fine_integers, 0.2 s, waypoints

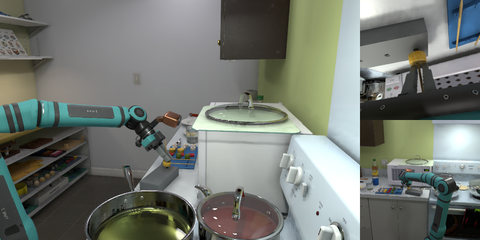R 539 239 84, 64 -21 -74, 31 95 0, 12. Base. Camera 642 -783 491, -5 97 -23, 100 5 -2
53930,23927,8376,3803,23769,-1432,1203,0,0,0

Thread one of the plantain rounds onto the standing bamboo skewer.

54011,23864,7157,3846,23864,-1439,1203,11,20,1
